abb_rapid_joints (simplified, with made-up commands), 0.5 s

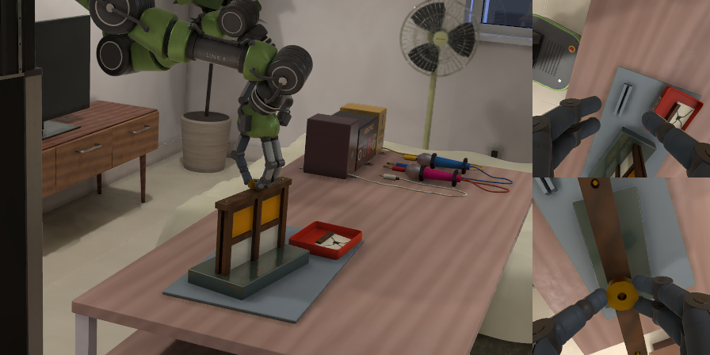R joints -15 50 32 17 -115 29, 641 -40 206, 3 -2 -100, 98 -19 3, 22, tips 0 -20 145, 12 19 146, -12 18 145. L joints -1 -1 119 -15 -80 -159, 500 241 258, 0 0 -100, 93 38 0, 40, tips 0 29 146, 12 -28 147, -12 -28 146. Torso joints 843. Base. Camera 1440 -1504 700, -45 85 -28, 87 48 6
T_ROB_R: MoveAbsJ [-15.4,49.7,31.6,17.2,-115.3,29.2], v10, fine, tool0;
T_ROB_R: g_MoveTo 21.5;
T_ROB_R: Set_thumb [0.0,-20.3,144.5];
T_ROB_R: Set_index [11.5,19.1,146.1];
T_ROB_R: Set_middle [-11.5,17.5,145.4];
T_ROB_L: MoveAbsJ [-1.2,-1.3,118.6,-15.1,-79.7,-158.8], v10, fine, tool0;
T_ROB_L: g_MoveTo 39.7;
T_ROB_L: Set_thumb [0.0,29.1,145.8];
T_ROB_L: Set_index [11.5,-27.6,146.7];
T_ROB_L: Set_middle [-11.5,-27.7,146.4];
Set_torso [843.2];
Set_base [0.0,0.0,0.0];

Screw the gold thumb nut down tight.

T_ROB_R: MoveAbsJ [-11.7,33.2,61.3,38.5,-92.3,94.0], v300, fine, tool0;
T_ROB_R: g_MoveTo 6.5;
T_ROB_R: Set_thumb [0.0,-5.0,138.8];
T_ROB_R: Set_index [11.5,7.4,142.2];
T_ROB_R: Set_middle [-11.5,9.3,142.7];
T_ROB_L: MoveAbsJ [-1.3,-1.3,118.6,-15.2,-79.7,-158.8], v10, fine, tool0;
T_ROB_L: g_MoveTo 39.1;
T_ROB_L: Set_thumb [0.0,29.0,145.9];
T_ROB_L: Set_index [11.5,-27.5,146.6];
T_ROB_L: Set_middle [-11.5,-27.6,146.3];
Set_base [0.2,-0.2,0.0];
